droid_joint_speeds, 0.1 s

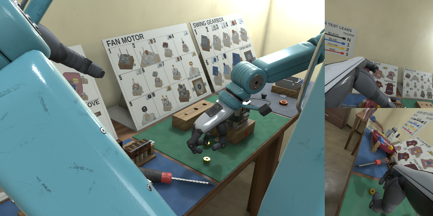R joints 44 32 -82 94 45 -39 3, 385 -46 30, 0 -1 -100, 46 89 0, 15, tips 17 25 106, 17 68 108, 6 43 74. L joints -2 23 50 129 82 -86 33, 357 351 372, 32 -80 -50, -95 -30 -13, 96, tips 15 12 123, 21 -106 124, 4 -106 125. Torso joints 475. Base. Camera 6 528 484, 62 -65 -43, -72 -69 2

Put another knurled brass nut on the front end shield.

[-0.07, -0.12, -0.04, -0.27, 0.01, 0.17, -0.11, 0.84, 0.000, 0.000, 0.000, 0.000, 0.000, 0.000, 0.000, 0.000, 0.000, 0.00, 0.00, 0.00, 0.00, 0.00, 0.00, 0.00, 0.00, 0.000, 0.000, 0.000, 0.000, 0.000, 0.000, 0.000, 0.000, 0.000, 0.000, 0.000, 0.000, 0.00]
